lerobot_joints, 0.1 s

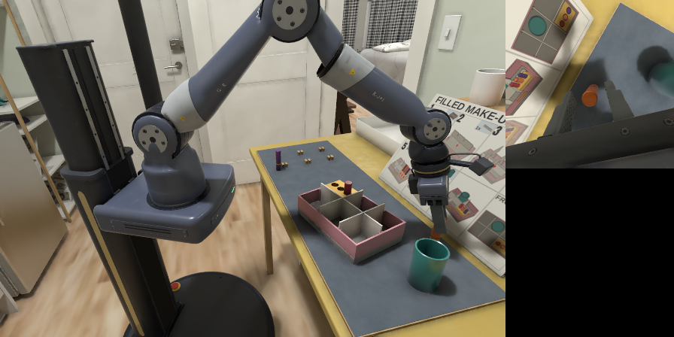R joints -5 57 67 -12 38 31, 680 29 859, 31 -10 -94, -30 -95 0, 42. Torso joints 510. Base. Camera 426 -532 1278, -25 84 -48, 97 25 -7
{"j1.pos": -5.3, "j2.pos": 57.5, "j3.pos": 67.0, "j4.pos": -11.9, "j5.pos": 38.2, "j6.pos": 30.8, "grip.pos": 39, "t1.pos": 509.5, "forward.pos": 0.0, "left.pos": 0.0, "turn_left.pos": 0.0}

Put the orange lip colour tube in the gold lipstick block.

{"j1.pos": -5.2, "j2.pos": 57.4, "j3.pos": 67.0, "j4.pos": -11.9, "j5.pos": 38.3, "j6.pos": 30.8, "grip.pos": 2, "t1.pos": 509.5, "forward.pos": 0.0, "left.pos": -0.1, "turn_left.pos": 0.0}
